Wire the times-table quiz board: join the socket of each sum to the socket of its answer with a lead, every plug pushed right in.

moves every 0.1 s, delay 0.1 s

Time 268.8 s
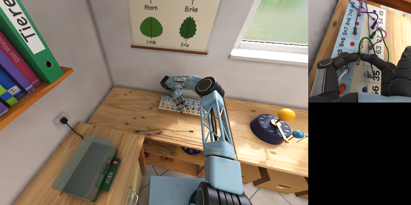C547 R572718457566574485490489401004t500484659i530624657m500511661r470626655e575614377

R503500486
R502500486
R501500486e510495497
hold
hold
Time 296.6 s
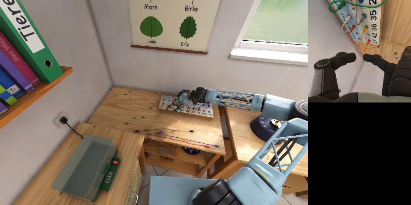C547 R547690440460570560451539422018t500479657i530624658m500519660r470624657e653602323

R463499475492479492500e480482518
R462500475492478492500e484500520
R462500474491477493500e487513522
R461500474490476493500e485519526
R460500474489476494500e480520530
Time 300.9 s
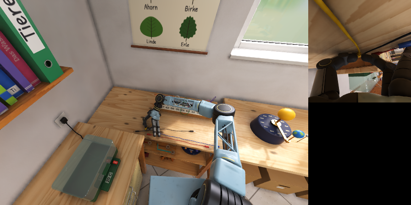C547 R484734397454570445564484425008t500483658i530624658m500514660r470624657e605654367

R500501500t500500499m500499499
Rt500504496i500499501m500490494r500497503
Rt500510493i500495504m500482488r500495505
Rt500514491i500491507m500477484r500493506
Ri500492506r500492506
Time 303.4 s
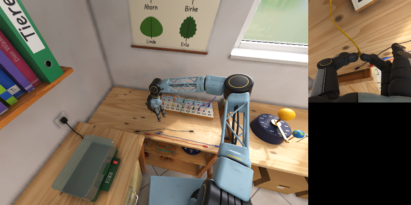C547 R499706423493599507576510435004t500484659i530598675m500511661r470596676e601601366

R522500542518503485500e474482504
R521500542516505484500e469488507
R522501543514507483500e464494510
R521501544513508482500e459500512
R521503544511511482500
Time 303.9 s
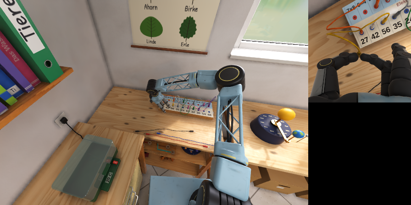C547 R510705446520592535575509434004t500484659i530598675m500511661r470596676e587592369

R521505543508514483500
R520507542506516484500
R518510540504518486500
R514514535503518488500
R511518528502517490500
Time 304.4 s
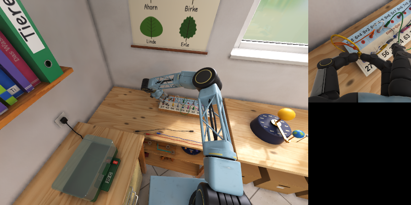C547 R522707468553577536558499418004t500484659i530598675m500511661r470596676e564601376

R507519518501513493500
R504516510500509496500
R502510503500505498500
hold
hold
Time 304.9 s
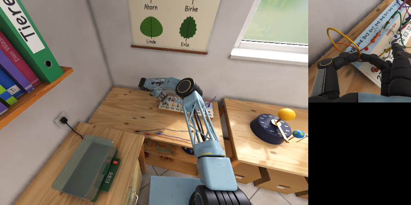C547 R526715477566571523539494408004t500484659i530598675m500512661r470596676e548617380

hold
Ri500508495m500475483r500510495
Ri500513492r500514492
Ri500514492r500514492
Ri500513491r500513491
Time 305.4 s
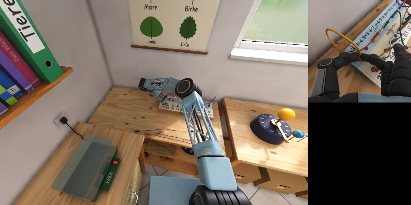C547 R526715476567571524539494408004t500484659i530605672m500512661r470604672e548618380

Ri500512491r500513491
Ri500509492r500512491
Ri500508493r500509492
Ri500506494r500506495
hold
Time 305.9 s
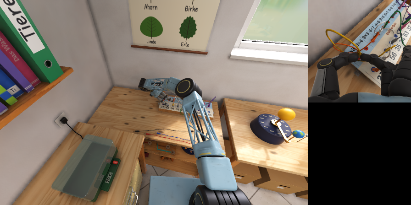C547 R526715476567571524539494408004t500484659i530622659m500512661r470623659e548618380

hold
R500501500
R500503500501501499500
R500504500501501498500
R499505500501501498500
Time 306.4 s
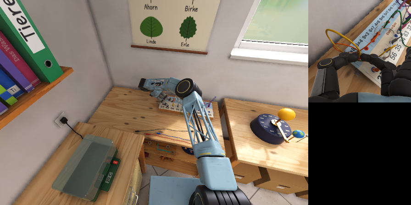C547 R526715476567570524539494408004t500484659i530626655m500512661r470626655e547618380

R500504501501501499500
R501504500
R501503500
R500503500
R500503500
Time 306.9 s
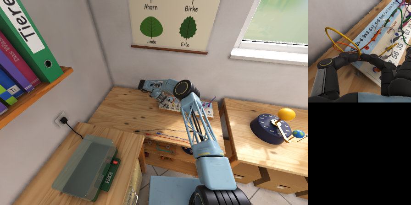C547 R525718477569569523537494407004t500484659i530626655m500512661r470626656e546620380

R500504499
R501503499
R501503500
hold
R500502499
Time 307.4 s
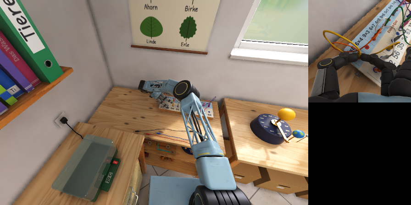C547 R526719476569569523537494407004t500484659i530626655m500512661r470626656e545621380

R500503499
R501503498
R501504498
R501505499
hold
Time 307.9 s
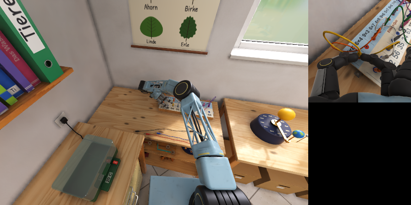C547 R526719476569569524537495407004t500484659i530626655m500512662r470626656e546621380

R500500500
hold
hold
hold
hold
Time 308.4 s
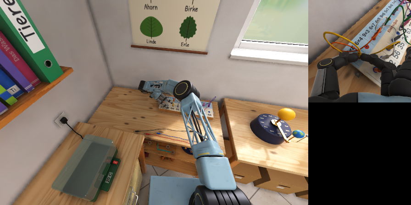C547 R526720476568569523537494407004t500484659i530626655m500512662r470626656e546621380

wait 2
R501501499
R501502499
R500503498500501499500
R500504498
R500505499
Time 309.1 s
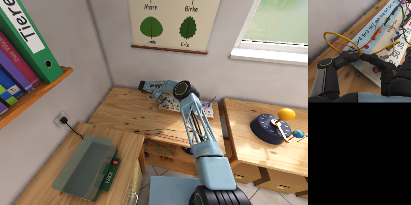C547 R526720476569569523537494407004t500485659i530626655m500512662r470626656e545622380

R501504499
R500504498
hold
hold
R500503499t500512493i500498502m500479485r500498501
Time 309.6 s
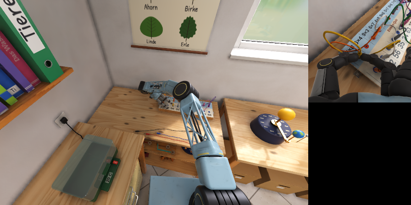C547 R526721476569569523537494407004t500485658i530626655m500512662r470626656e545622380

Rt500499499m500502497
Rt500495500m500507497r500500499
Rt500494500m500508497r500505496
Rt500495500m500508499r500505496
Rt500499500m500506500r500505496
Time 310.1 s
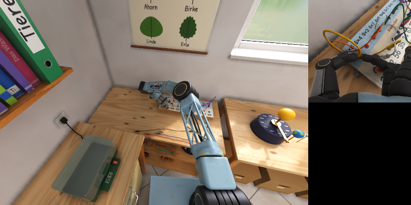C547 R526721476569569523537494407014t500480658i530624657m500517659r470622660e545623380

Rr500502498
R500497500m500503501
R502492500499500501500m500501501r500501499
R504488501498500501500
R506489501498500501500m500500502
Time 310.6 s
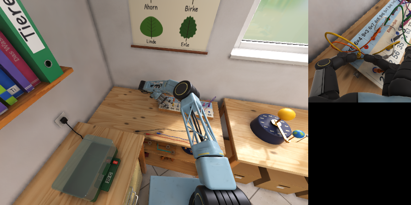C547 R527719476569569522537493407018t500480658i530624657m500521659r470623659e546622380

R505493501m500498501
R503496501499500500500
Rm500497500
hold
Rm500499500
